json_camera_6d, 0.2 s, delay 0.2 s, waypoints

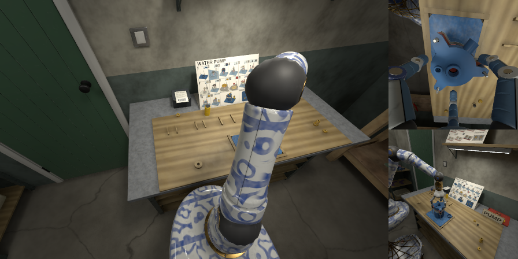R 335 -11 714, 1 64 77, 18 -75 63, 106, tips 0 -61 146, 54 30 147, -53 31 147. Base. Camera 704, 0 -64 -77
{"arm": {"position": [0.335, -0.011, 0.714], "rotation": [-0.983, -0.136, 0.126, 0.185, -0.754, 0.631], "gripper": 0.106, "thumb": [0.000, -0.061, 0.146], "index": [0.054, 0.030, 0.147], "middle": [-0.053, 0.031, 0.147]}, "base": [0.000, 0.000, 0.000]}

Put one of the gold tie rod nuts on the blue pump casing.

{"arm": {"position": [0.335, -0.022, 0.699], "rotation": [-0.983, -0.136, 0.125, 0.184, -0.753, 0.632], "gripper": 0.106, "thumb": [0.000, -0.061, 0.146], "index": [0.053, 0.031, 0.147], "middle": [-0.053, 0.031, 0.147]}, "base": [0.000, -0.001, 0.000]}
